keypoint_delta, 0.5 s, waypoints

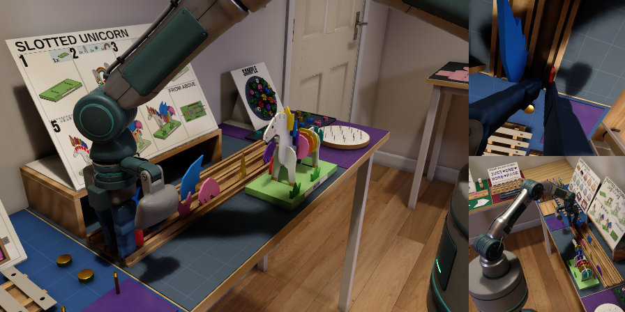R -191 435 567, 0 100 0, 80 0 -60, 11. Base. Camera 471, 0 41 91, 100 0 0

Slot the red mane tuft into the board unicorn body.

R499501500510500494493500507 B500500500
